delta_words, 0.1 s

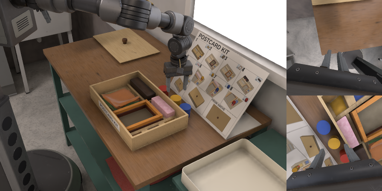R 141 738 1071, 0 100 0, -98 0 -19, 62. L -523 637 1587, 26 97 4, 16 0 -99, 20. Base. Camera 842, 0 59 81, 100 0 0

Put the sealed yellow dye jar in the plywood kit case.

R away 1 cw 9 L right 0 B500500500
